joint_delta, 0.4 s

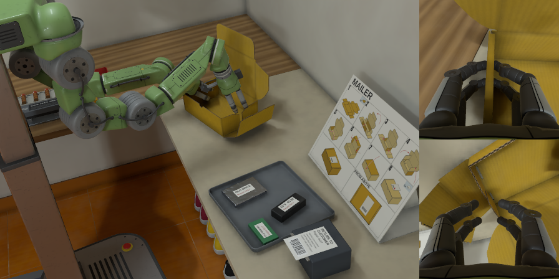R joints -12 0 58 54 39 -113 -28, 610 -82 113, 33 10 -94, 20 96 17, 33, tips 19 -25 147, 18 24 147, -18 23 147, -18 -23 146. L joints -12 -29 63 59 -7 -60 139, 598 163 35, 71 16 -68, 22 -98 0, 3, tips 19 11 144, 18 -8 143, -18 -9 143, -18 10 143. Torso joints 707. Base. Camera -62 -1528 1134, 29 75 -59, 90 -42 -10

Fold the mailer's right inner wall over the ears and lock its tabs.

R516538555413564419699516t500493500i500509499m500510500r500490500 L499502474499459542514497t500481490i500526484m500528483r500472483 T499 B500500500
